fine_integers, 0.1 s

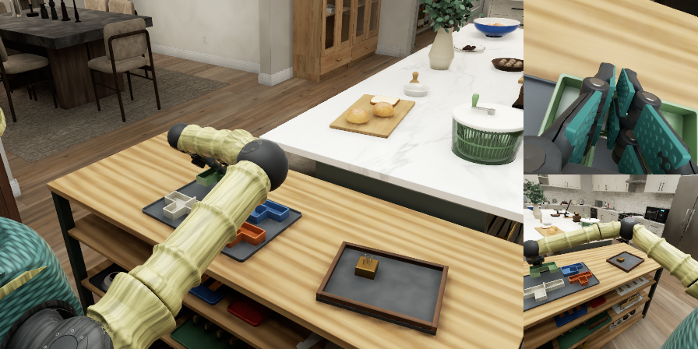R 957 127 103, 70 -11 -71, -16 -99 0, 6. Camera -224 -735 846, 76 45 -47, 50 -86 -2
95704,12705,10277,28366,-2196,11766,555

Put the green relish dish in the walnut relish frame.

95722,12672,10972,28347,-2194,11755,20
